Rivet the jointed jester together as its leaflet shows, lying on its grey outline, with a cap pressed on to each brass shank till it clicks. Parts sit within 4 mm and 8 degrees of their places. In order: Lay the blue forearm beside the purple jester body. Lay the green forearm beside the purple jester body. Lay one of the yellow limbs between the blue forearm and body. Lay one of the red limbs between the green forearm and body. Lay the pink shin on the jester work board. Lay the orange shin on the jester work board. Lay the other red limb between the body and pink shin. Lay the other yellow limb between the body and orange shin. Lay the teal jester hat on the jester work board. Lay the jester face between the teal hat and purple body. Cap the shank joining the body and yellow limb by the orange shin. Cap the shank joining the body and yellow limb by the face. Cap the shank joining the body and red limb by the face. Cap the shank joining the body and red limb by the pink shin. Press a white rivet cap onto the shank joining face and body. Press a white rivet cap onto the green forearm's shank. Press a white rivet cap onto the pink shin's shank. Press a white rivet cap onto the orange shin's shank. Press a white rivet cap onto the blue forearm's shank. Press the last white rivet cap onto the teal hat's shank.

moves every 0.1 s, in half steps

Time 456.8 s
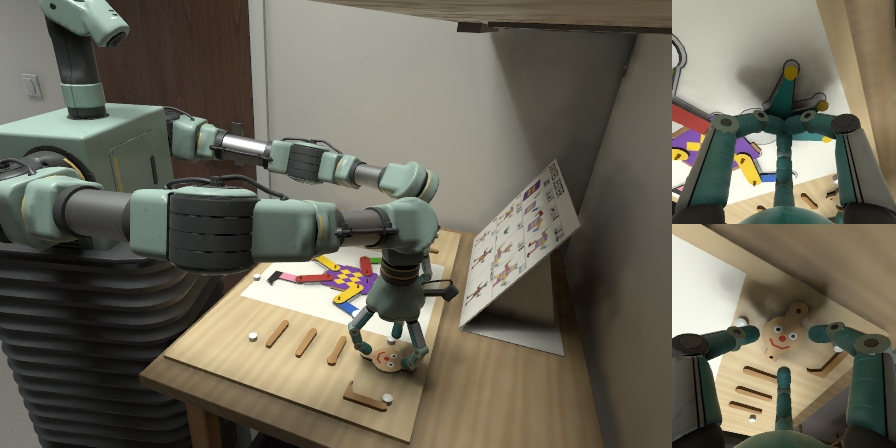C526 R527625389500600501459501409061t500462640i533519640m466519640e467550353 L541630444500600500593500464000t500509632i507496632m493496632e485574488

hold
Li492506494m509503494
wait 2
R497508504498500501500 L496502502500502500500
R497520504 L498510501500504500500
R497530504 L498514501
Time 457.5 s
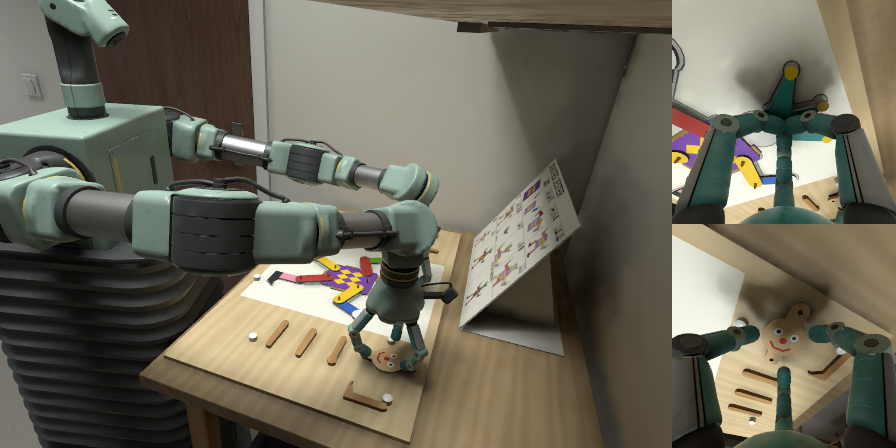C526 R527627389500600500459500409061t500462640i533519640m466519640e468551353 L541631444500600500593500463000t500509632i507496632m493496632e485575487

R496530502 L496514502
R496522502 L496508502
R496514502
hold
L495496503
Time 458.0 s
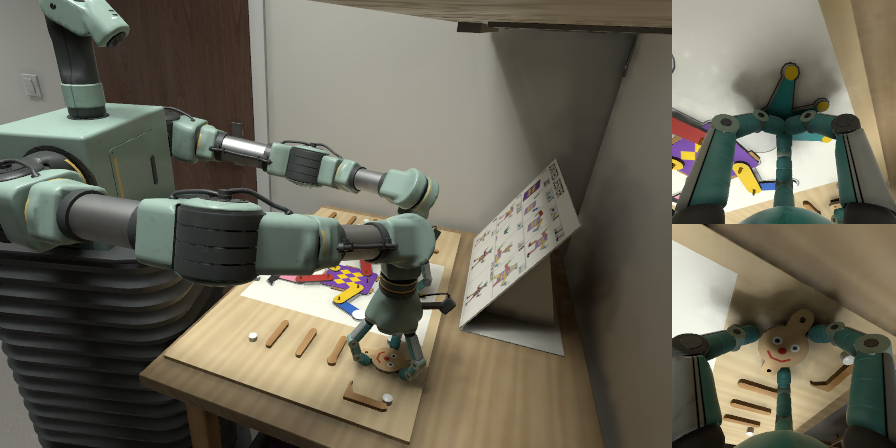C526 R527631389500600500459500409061t500462640i533519640m466519640e468554354 L541633444500600500593500463000t500509632i507496632m493496632e485576487

hold
hold
hold
L493496503
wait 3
Rt500502498i496498495m504498495 Lt500496497i494505495m507502496
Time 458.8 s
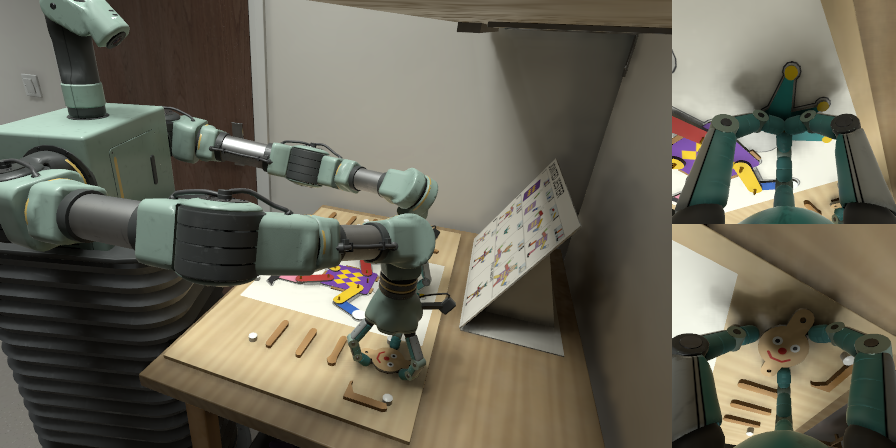C526 R527631389500600500459500409061t500462640i533519640m466519640e468554354 L541633444500600500593500463000t500509632i507496632m493496632e485576487

Rt500505494i496497494m504498494 Lt500499499i498502499m502501499
Ri496498494m504498494 Lt500501500i501500500m499500500
Rt500503498i500500501m501500500 Lt500502500i502499500m498499500
Rt500501503i496498501m504497501 Lt500503500i503498500m497498500
Rt500502503i495496500m505496500 Lt500504500i504498500m496498500
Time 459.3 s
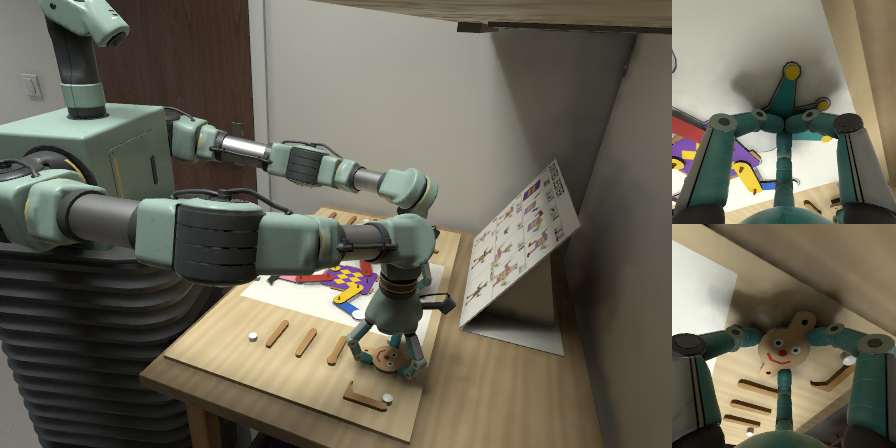C526 R527631389500600500459500409055t500464637i531518637m470518636e468554354 L541633444500600500593500463005t500511632i509495633m491495632e485576487

Ri493496497m506495498 Lt500510500i509494500m491494500
Rt500505498m505497497 Lt500508500
Ri495498497 Lm494496500
hold
Ri496497498
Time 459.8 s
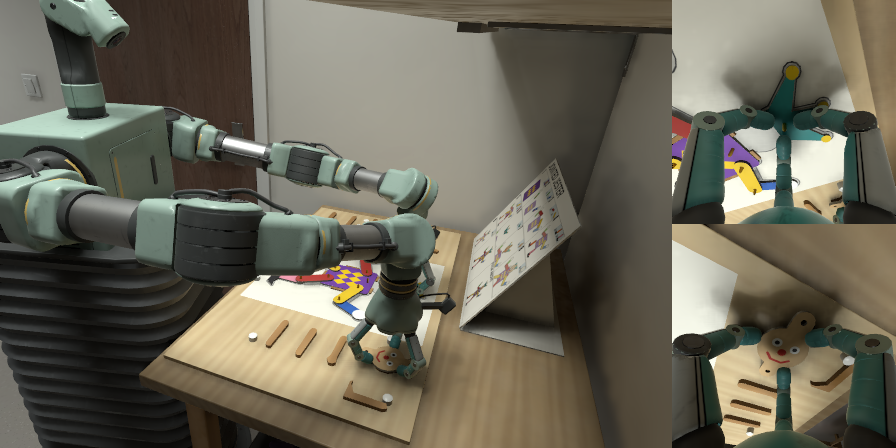C526 R527631389500600500459500409053t500464638i529517635m471517636e468554354 L541633444500600500593500463025t500520632i518490633m483490632e485576487

hold
hold
L495498503
L495494503
L492476506
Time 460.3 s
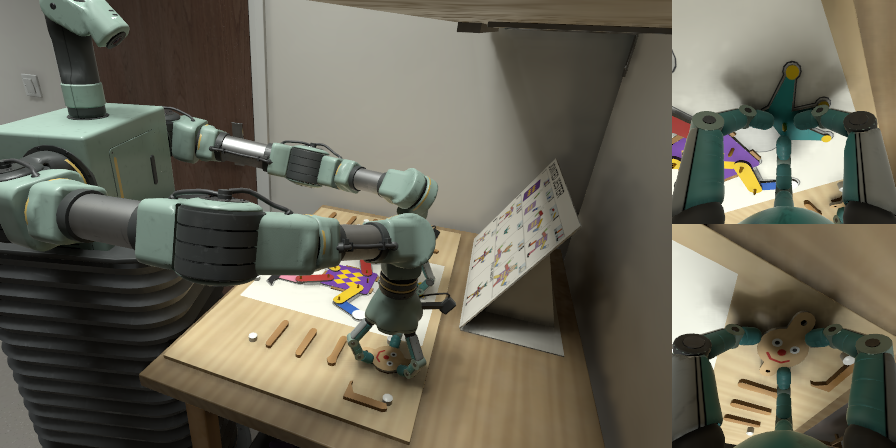C526 R527631389499600500459500409052t500464638i529517635m471516635e468554354 L541633444500600500593500463025t500521632i518489633m482489633e485576487

R498494501 L485456511e505476520
R497480504 L465444530
R498466510 L442448550
R499456531497500499500t500505497i497497498m504497498 L416460571
R501452557 L398472584
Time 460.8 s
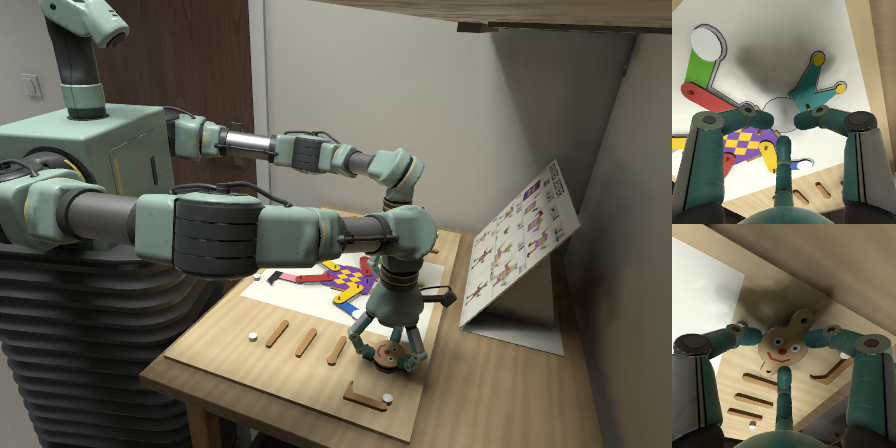C526 R528627390500600500459500409050t500465638i528516635m472517635e468552355 L533624450501600500593500463025t500521632i518489633m482489633e486572504

R503458585 L387482593
R504468607500500500500 L383488598
R506480619 L383492598499498503500
R506488625 L382496596
R506494625 L382500596
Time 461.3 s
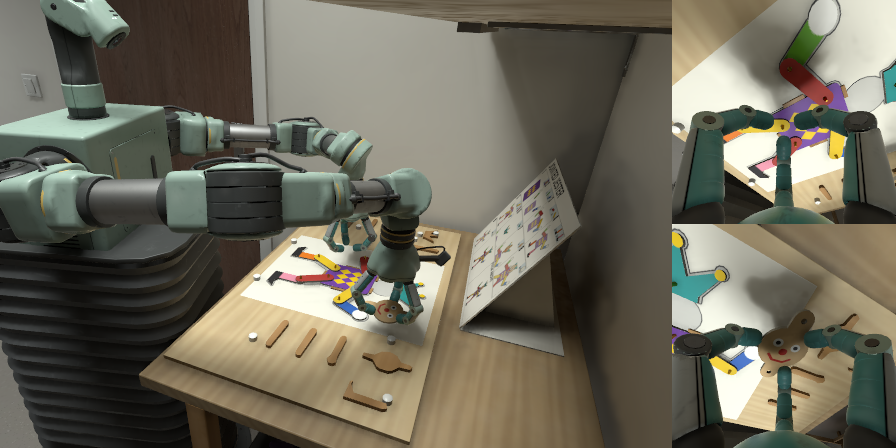C526 R529621413500600499459499409050t500465636i528516635m472517635e473549371 L508621471501600499593499463025t500521632i518489633m482489633e479571535

R505498624 L381502594
R504502620 L384506592
R504506615 L389508588
R503510600501500497500 L402512578
R504514582 L418514565
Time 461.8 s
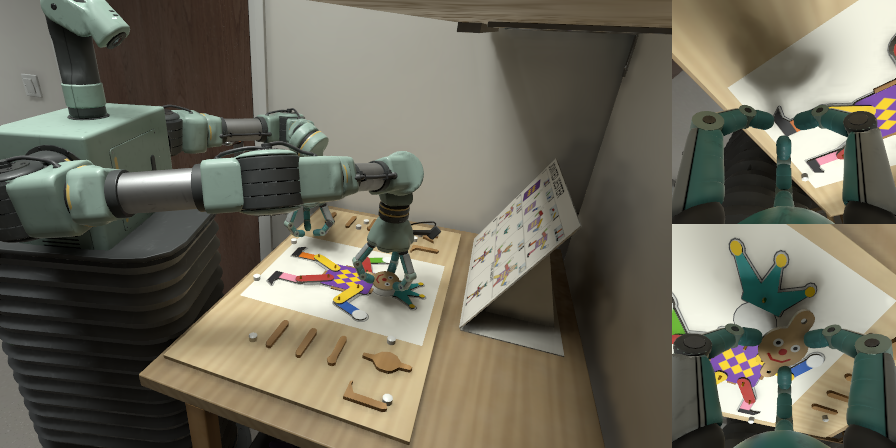C526 R531622439499600499459499409050t500465636i528516635m472517635e476553395 L484623491501600499593499463025t500521632i518489633m482489633e465570558

R501520559 L440520546
R500524538 L458522529
R499518516 L476518516
Rm503496498
R496500500 L496500500
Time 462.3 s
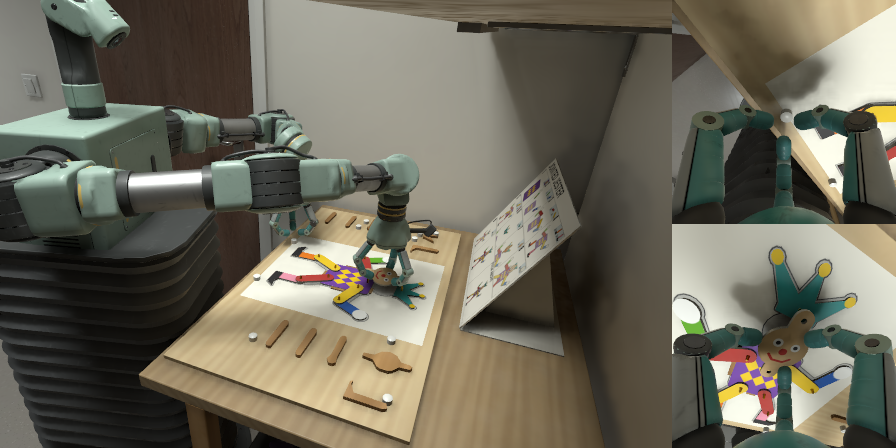C526 R532627448500600500459500409050t500465636i528516635m472517635e476557405 L476627498500600499593500463025t500521632i518489633m482489633e457572566

L496496497502498499500
hold
hold
L499498498500500500500
hold
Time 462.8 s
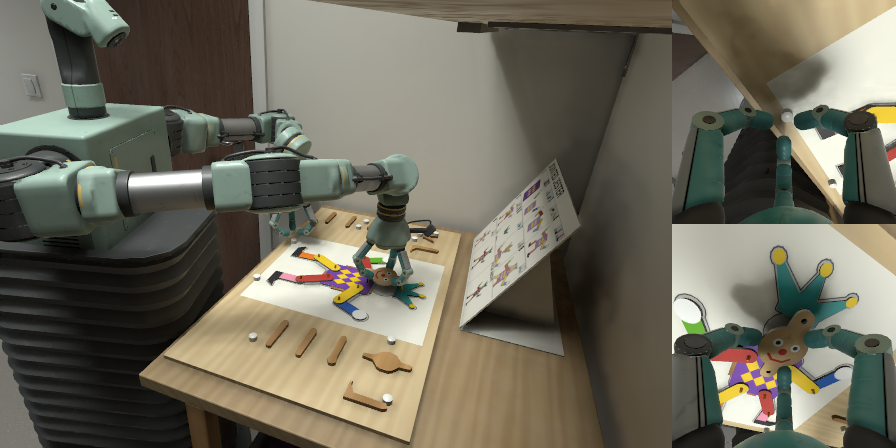C526 R532627448500600500459500409050t500465636i528516635m472517635e476557405 L476627498500600500593500464025t500521632i518489633m482489633e457572566

hold
hold
hold
R496496495 L498496496
R494496492 L499498494
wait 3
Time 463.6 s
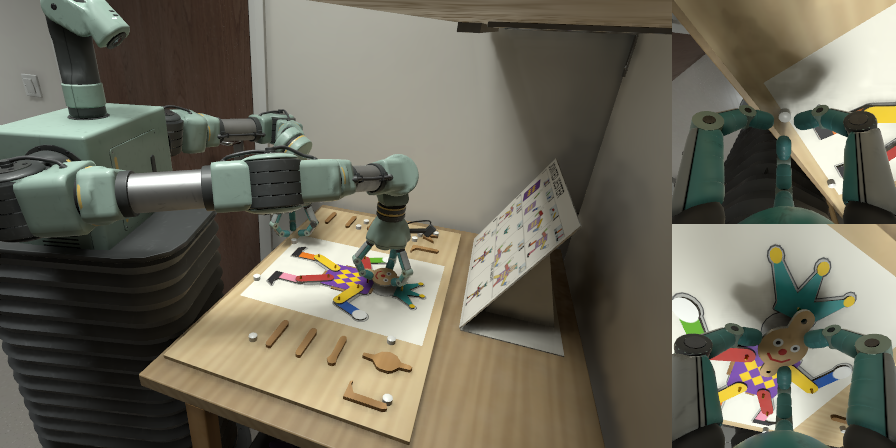C526 R531626447500600500459500409050t500465636i528516635m472517635e476557404 L476628498500600500593500464025t500521632i518489633m482489633e458572565

hold
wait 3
R497500499491496504500 L498504496t500498500i498501499m502501499
R499502498484494508500 L498512496t500496499i495503498m504503498
R501502502477492508500 L498518496t500499500i499501499m501501499
R499496503482494504500e464552625 L499520498t500498499i497502498m503502498
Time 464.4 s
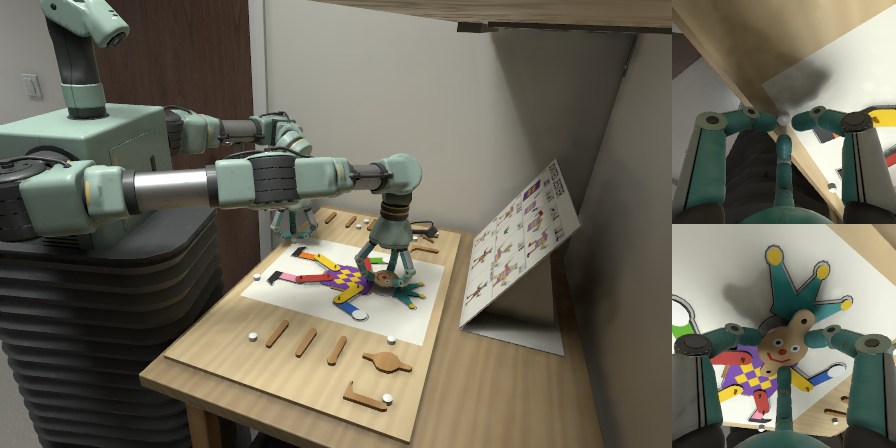C526 R533627447496599490462490408050t500465636i528516635m472517635e474560415 L476630497500600500593500464020t500518632i515491631m485491631e458574565

R492494502488496503500e470544596 L497518499t500500501i500500501m500500501
R489496496494498501500e479528550 L496514497t500498499i497502499m503502499
R488500493i498496498m502496498e492516520 L498508496t500498499i497502499
L498504496t500501501i501499501m499499501
hold
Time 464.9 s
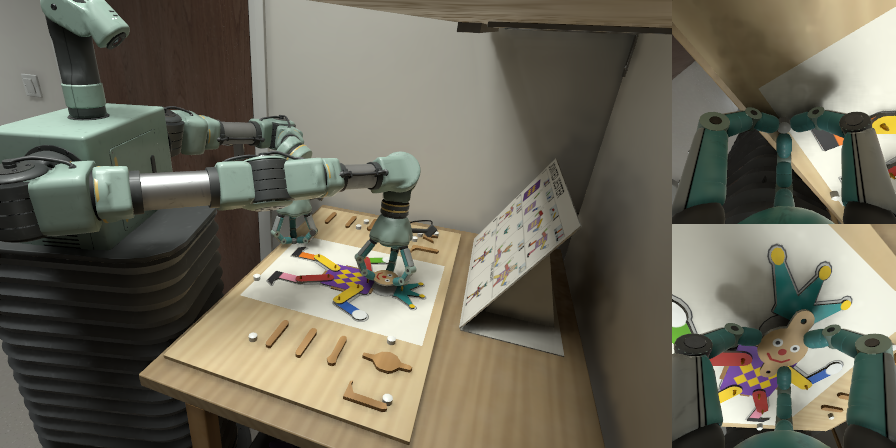C526 R532627447496599486464486408050t500465636i528516634m472516634e469566427 L476633497500600500593500464016t500517632i514492631m486492631e458576564

R491496495
hold
hold
hold
R492500493505500497500e522476448
R493500494511500495500
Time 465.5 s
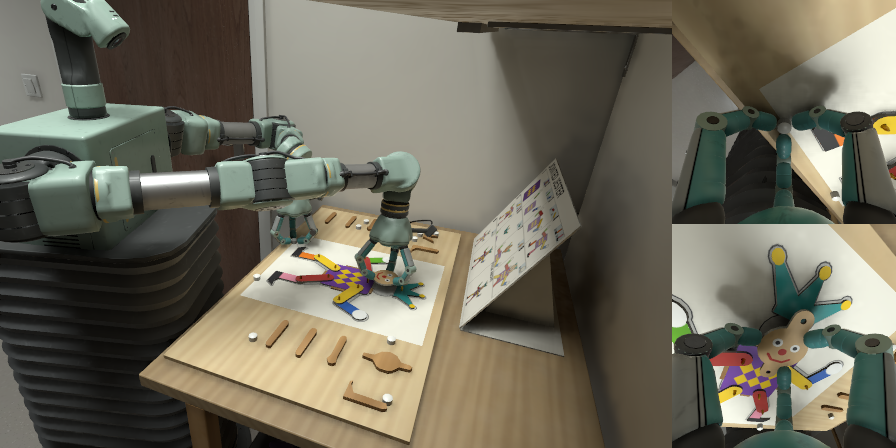C526 R532627448496599487464486408050t500465636i528516634m472516634e470565426 L476633497500600500593500464020t500518633i515491632m485491632e458576565

R495498494514502493500
hold
R493498499508500498500
hold
R493496499
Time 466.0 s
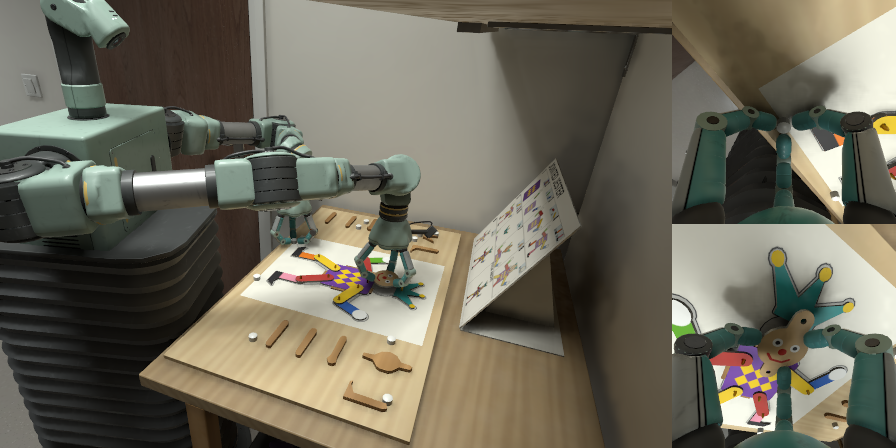C526 R532628447499600494463494407050t500465636i528516634m472516634e474559412 L476633497500600500593500464020t500518633i515491632m485491632e458576565

hold
hold
hold
hold
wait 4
R494500496
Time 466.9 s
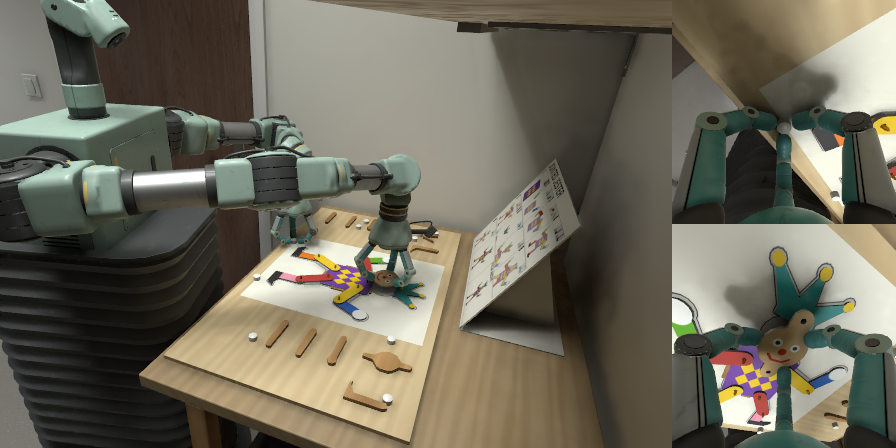C526 R532628447498600494463494407050t500465636i528516634m472516634e474559412 L476633497500600500593500464020t500518633i515491632m485491632e458576565

R494502496
R494504496498500501500
R494504496
R494504496
R494506496
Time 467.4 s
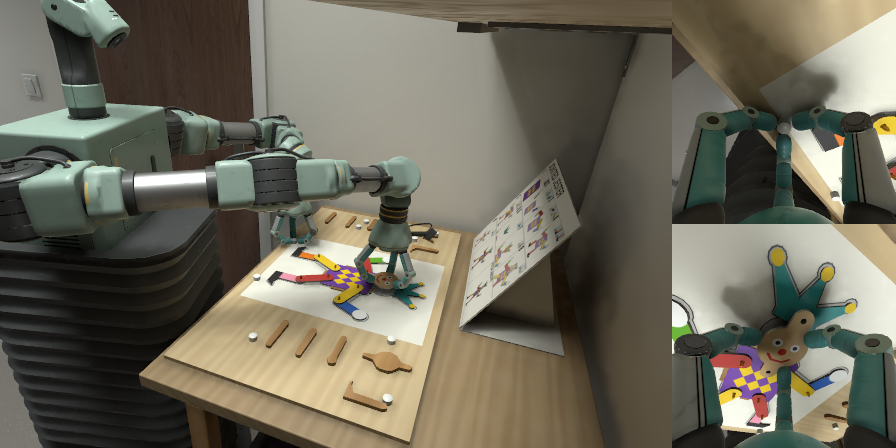C526 R532629447498600493463493407050t500465636i528516634m472516634e474560413 L476633497500600500593500464020t500518633i515491632m485491632e458576565

R494506496
R495506498
R495506498
R495506498
R494504496
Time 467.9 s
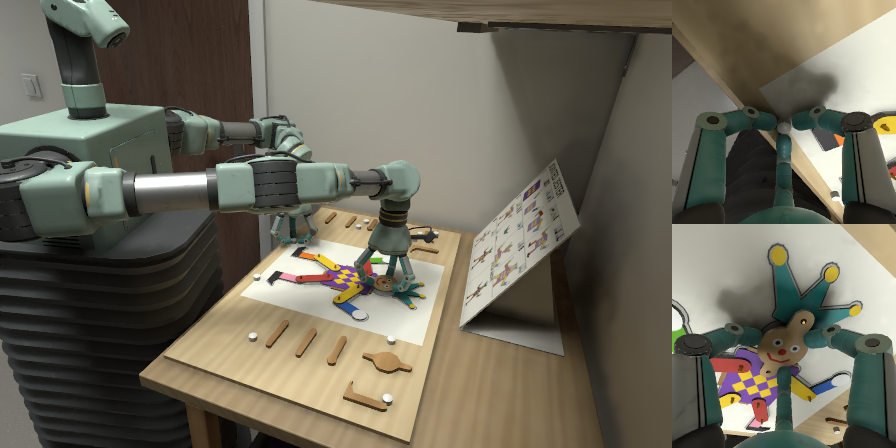C526 R532631447498600493463493407050t500465636i528516634m472517634e474561413 L476633497500600500593500464020t500518633i515491632m485491632e458576565

Ri499497499
hold
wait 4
R492496497
hold
hold
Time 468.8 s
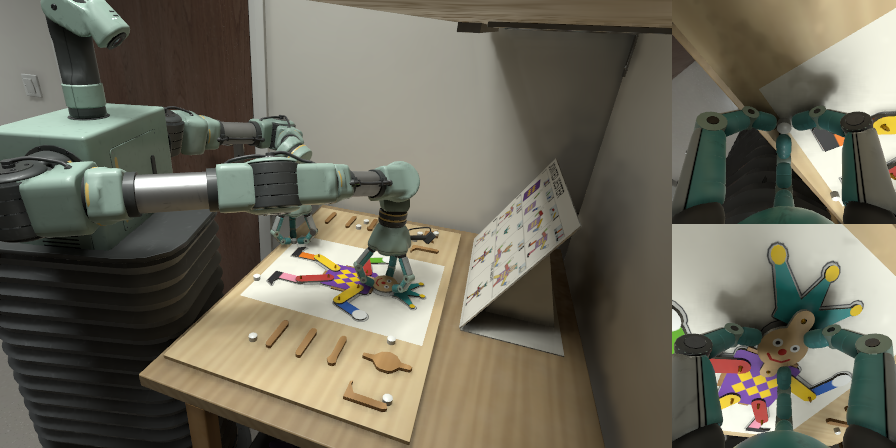C526 R532631447498600493463493407050t500465636i528516634m472516634e474561413 L476633497500600500593500464020t500518633i515491632m485491632e458576565

hold
hold
Rt500504499i499498500m502497499 Lt500495500i497502500m503502500
Rt500501500i500499500m501499500 Li496502500m504502500
Rt500499501i501500501m499500501 Lt500495500i496502500m504502500
Rt500498503i502501503m498501503 Lt500495500i496503500m504502500
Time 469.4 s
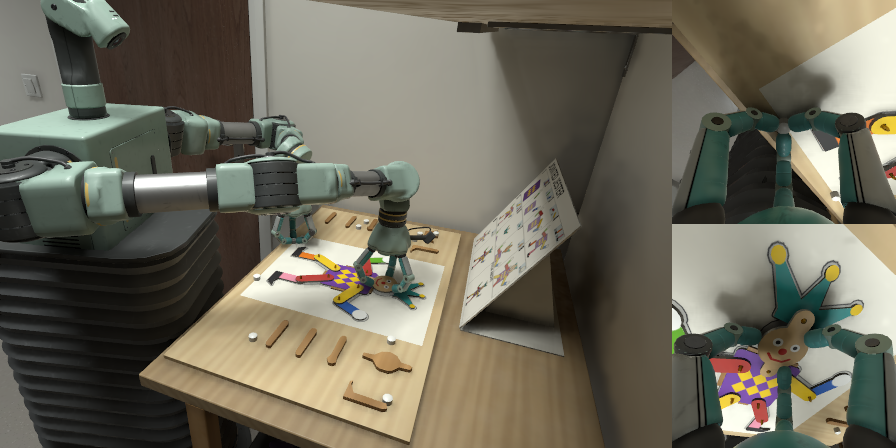C526 R532631447498600493463493407052t500464637i528516635m472517635e474561413 L476633497500600500593500464012t500514633i512493633m487492633e458576565

Ri503501504m497501504 Lt500498498i496502498m504502498
Rt500499502i502501503m498501503 Lt500491493i488507490m512507490
Rt500499500i501501501 Lt500486487i480512481m519512481
Rt500501499i501501500m499500500 Lt500484487i479513479m521513480
R494494496i501501500
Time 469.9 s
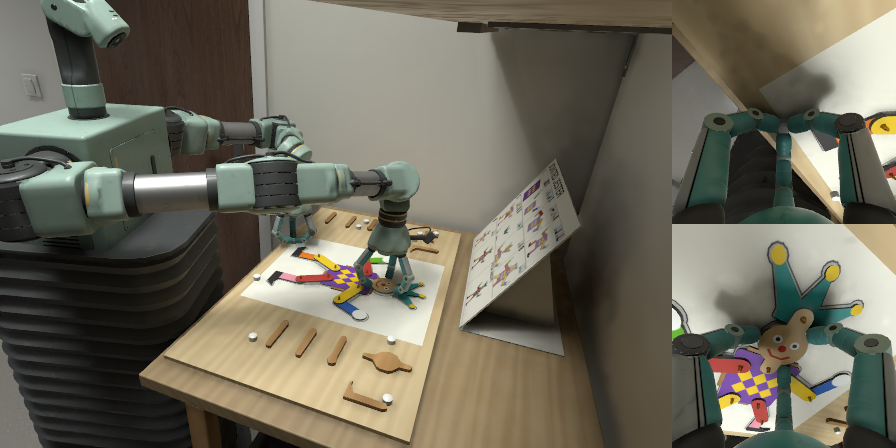C526 R532631447498600493463493407057t500463639i531518638m469518638e474561413 L476633497500600500593500464010t500512632i511493632m489493632e458576565

R495474494t500500499
R496454486m499501500 L498492496
R494442459502500499500 L500478496
R491446425504500498500 L506464488
R490460385505500497500 L522456467
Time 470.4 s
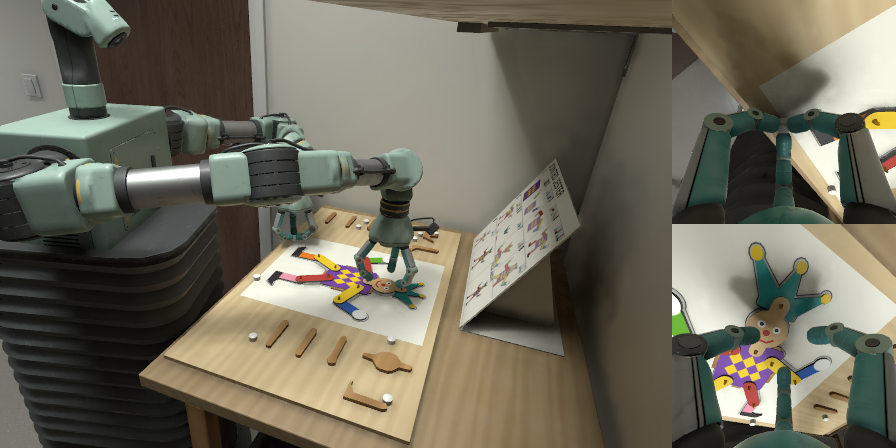C526 R532622440499600494463494407058t500463638i532518638m468519638e475554404 L477630497500600500593500464010t500512632i511493632m489493632e458575564

R490474363506500499500 L543458442
R491490354506500499500 L563468419
R491500360506498499500 L575480407
R491512378 L580490402
R492520400504498500500 L578494403
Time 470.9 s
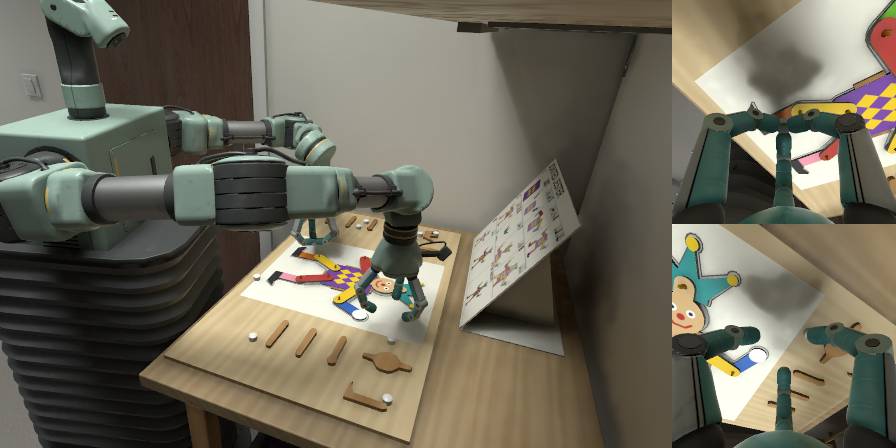C526 R531622410500600498464498407058t500463638i532518638m468519638e474548373 L492625479499600500593501464010t500512632i511493632m489493632e472571548

R491528429504500500500 L569498412
R495532456 L560500425
R495522480 L544502444
R497510493 L531502459
L517502476
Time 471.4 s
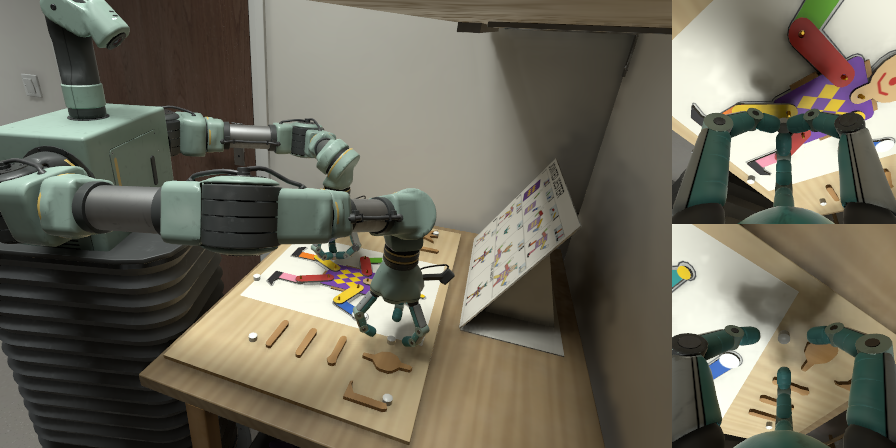C526 R530627403500600500464500407058t500463638i532518638m468519638e472552365 L503625465500600500593501464010t500512632i511493632m489493632e480571532

hold
hold
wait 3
R498498501
R499498503 L496496502
R499498503
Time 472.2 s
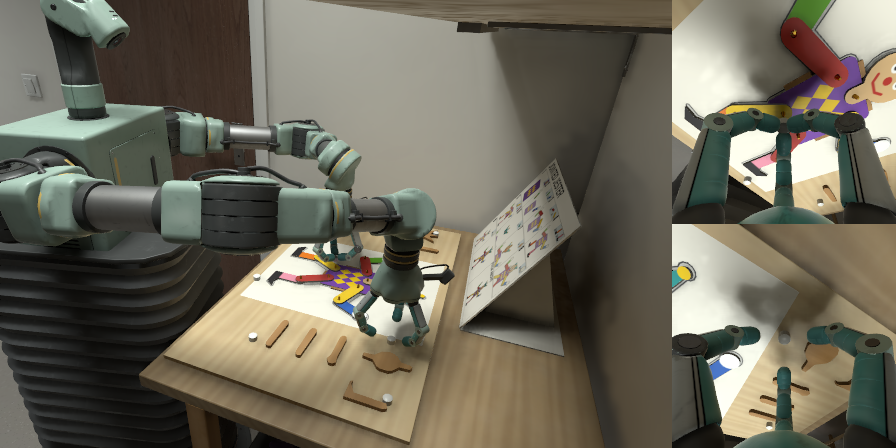C526 R530627403500600500464500407058t500463638i532518638m468519638e472552365 L504626464500600500593500464010t500512632i511493632m489493632e481572530

hold
L498498501
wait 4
Lt500485488i478513478m521512480
hold
hold
R497500499t500506496i493496494m508495494 L497504499
R497502499t500513494i490494494m511494494 L496512497
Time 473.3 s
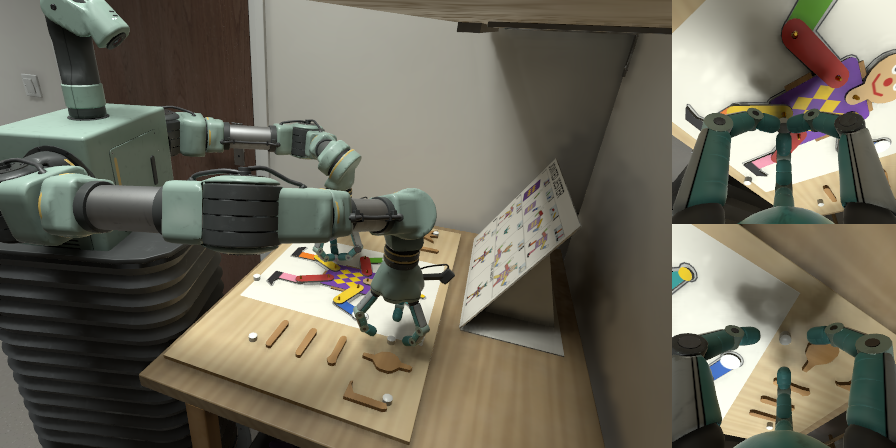C526 R530627403500600500464500407055t500464637i530518637m469518637e472552365 L504626464500600500593500464010t500512632i511493632m488493632e481572530

R497504499i490494495m510494495 L496516497
R497502499i492495499 L499514498
R497502499i495497500m505497500 L499512498
R497502499t500501500i496498500 L497512499
R499504498t500502500i496498500m504498500 L497512499
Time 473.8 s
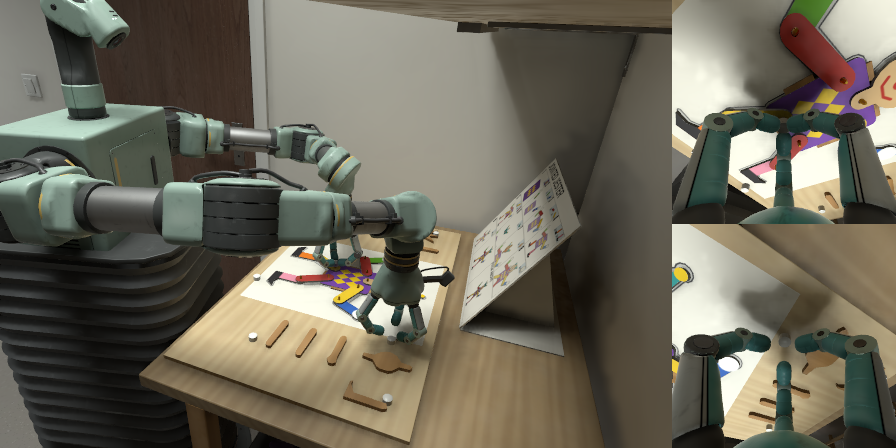C526 R531628403500600500464500407029t500476632i519511633m481511633e472553365 L504630464500600500593500464010t500512632i511493632m488493632e480575530

R499506498t500506500m503498500 L498512501
R497512499t500506498i495497497m505497497 L498510501
R496518500t500502500i499500500m502499500 L498512501
R497520499t500503499i494497497m506497497 L498518501
R498516501t500508495i488493492m512493492 L498522501
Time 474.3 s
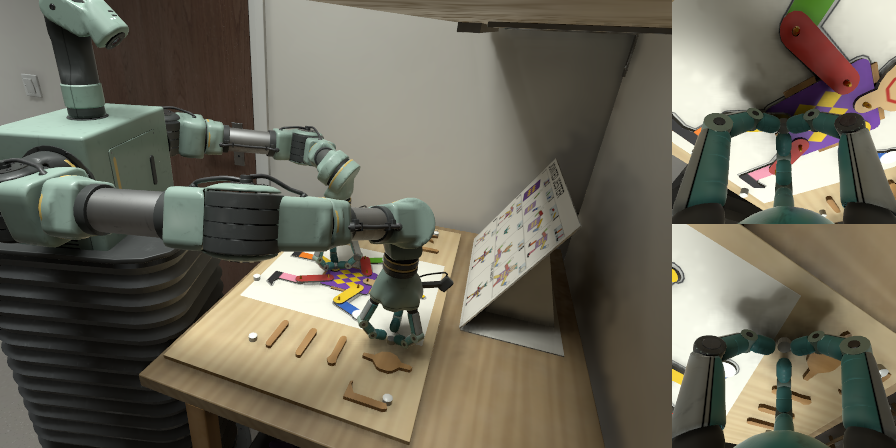C526 R530632403500600500464500407019t500481632i514508632m486508631e473555366 L504631464501600500593499464010t500512632i511493632m488493631e480576530

R500508500t500501499i499499499m502499499
Rt500498502i506503503m495503503 Li479513480
L497520499
Ri507504504m493504505
Ri502502502m493504506
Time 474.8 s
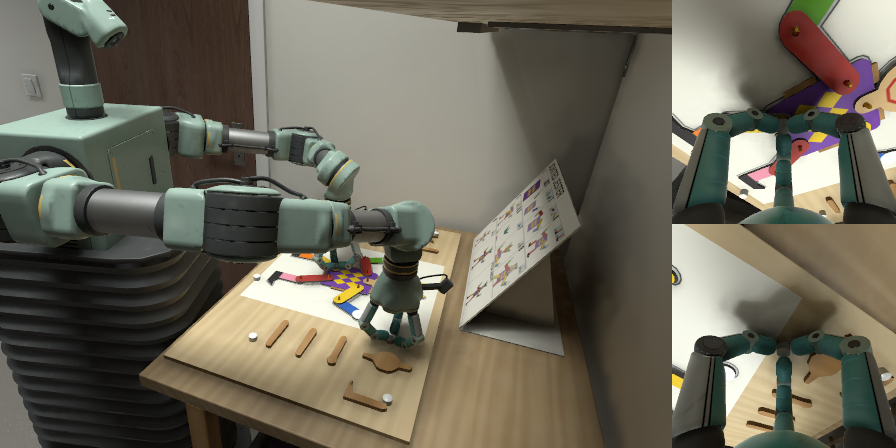C526 R531632403500600500464500407017t500482632i515509632m488507629e473556366 L504631464501600499593499464010t500512631i512493631m488493631e480577530

Rm493504506
Rm492505506
Rm492505506
Rt500505500i495497499m500500504 L496516502t500489493i485509489m515509489
R499502498m499501501 L496506502t500497499i496502498m504502498
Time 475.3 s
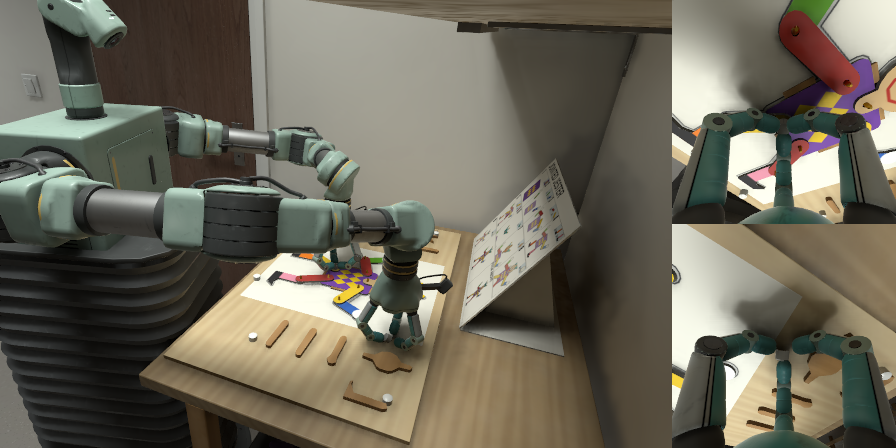C526 R530633403500600500464500407022t500483632i515509633m481511634e473556366 L504632464501600499593499464010t500512631i512493631m488493631e480577530

R499494498t500505500 L496498502t500501500i501500500m499500500
Rt500504500i496497500 Lt500503500i502499500m498499500
R496492500t500504500i496497500 Lt500504500i503498500m497498500
Rt500504500 Lt500506500i504497500m496497500
Rt500504500i496497500 L496496500t500505501i504498501m495497501
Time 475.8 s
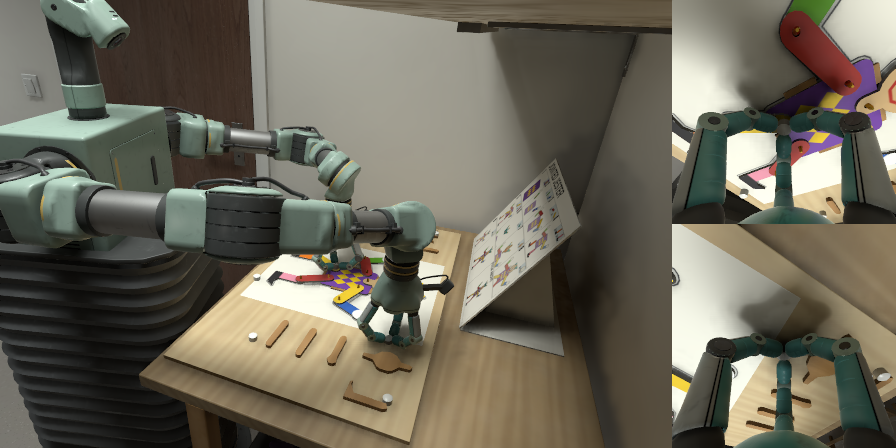C526 R531632403500600500464500407011t500490632i509505632m482511633e473555366 L504632464500600500593500464018t500517631i514491631m486491631e480576530

Rt500504500i496498500 Lt500504501
Rt500505500i496498500 L498490501t500502501i502499501m498499501
Rt500501499i498499498m503498499 L499474503m499500501e502492499
R499498498t500502497i496497496m506497497 L503460512500494500500
R504498494i495497495m506496497 L508456527500474500500
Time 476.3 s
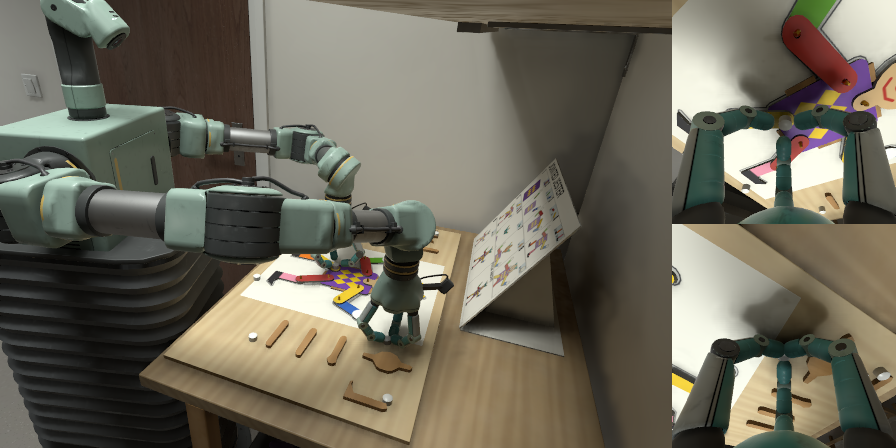C526 R531632403500600500464500407009t500492633i507504633m482511633e473555366 L504628465500600500594500465025t500521632i517489632m482489632e480574531

R509496491t500503497 L513462547500450500500
L519470564500422500500i501500500
L523478576500404500500
R497498499 L527484585500392500500
L529488590500390500500
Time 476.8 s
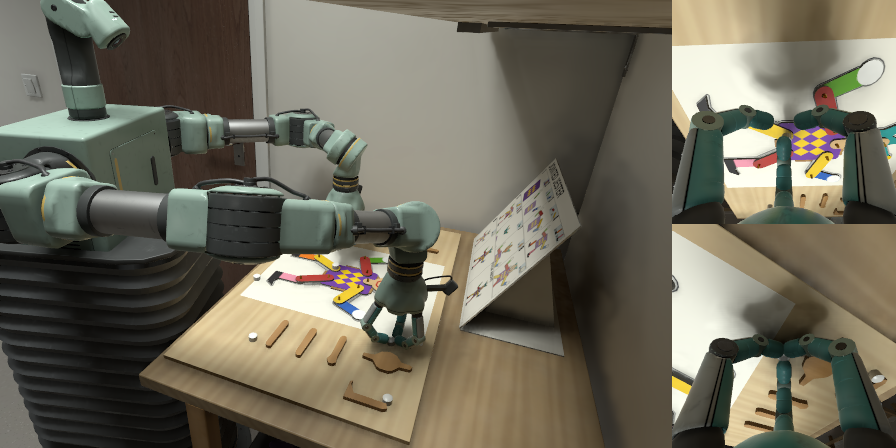C526 R532632402500600500464500407009t500492633i507504633m482510633e473556366 L509623478500600500598500521026t500521632i518489632m482489632e476566541

L531490594500390500500
L531492598500390500500
L534494604500388500500
L533498606500388500500
L533498602500390500500
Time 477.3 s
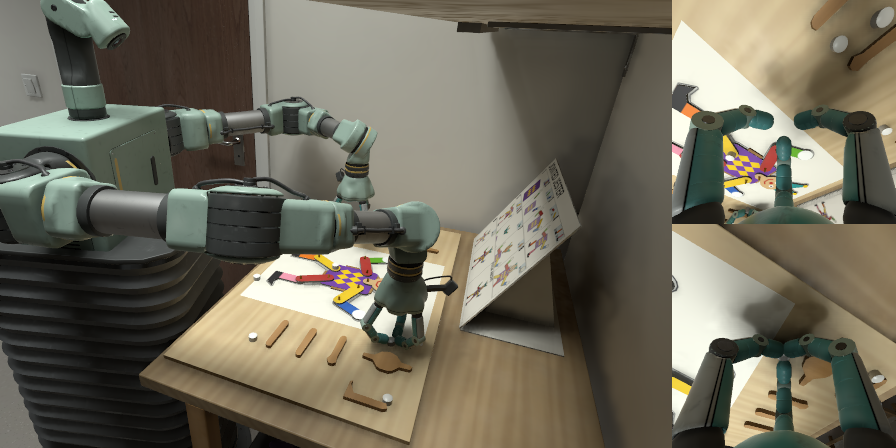C526 R532632402500600500464500407009t500492633i507504633m482510633e473556366 L516622500500600500549500587026t500521632i518489632m482489632e469560553

L530500596500390500500
L529500588500390500500
L526502583500390500500
L524504575500390500500
L521506568500390500500
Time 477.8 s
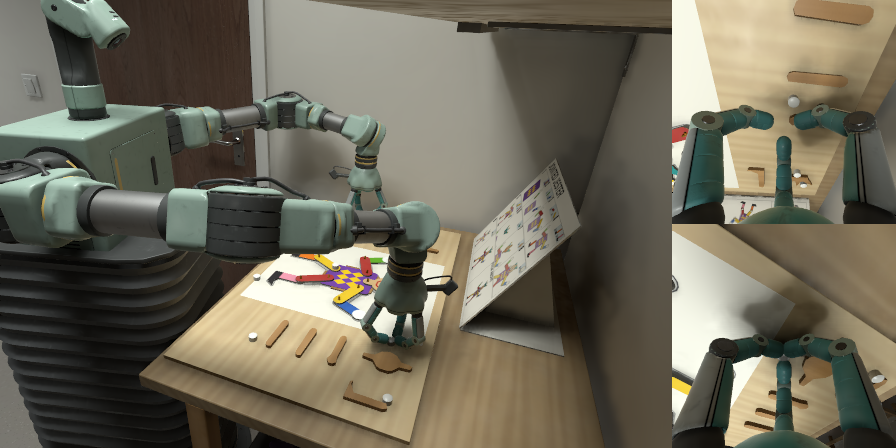C526 R532632402500600500464500407009t500492633i507504633m482510633e473556366 L523623520500600499468500595026t500521632i518489632m482489632e464558559

L518508558500394500500
L514510549502402499500
L511510537502414499500
L506510526502428499500
L503512516500446500500
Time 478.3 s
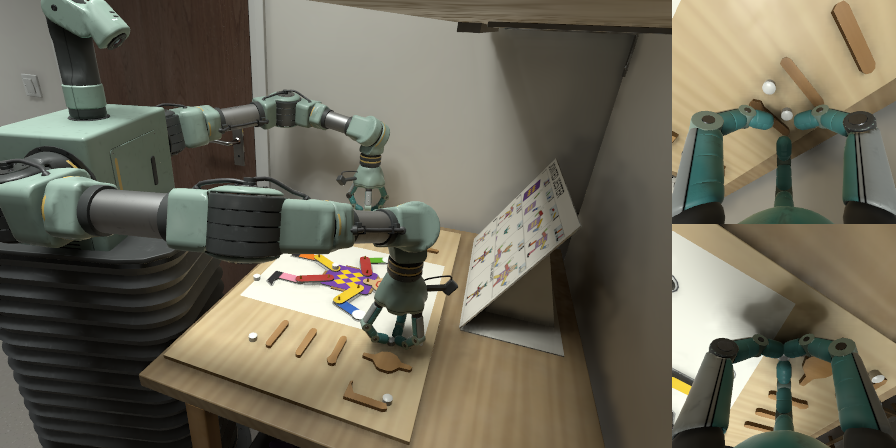C526 R532632402500600500464500407009t500492633i507504633m482510633e473556366 L527625530500600500414500551026t500521632i518489632m482489632e463557561

L500510509500464500500
Rm505496496 L499506503500482500500
L497502499
hold
hold
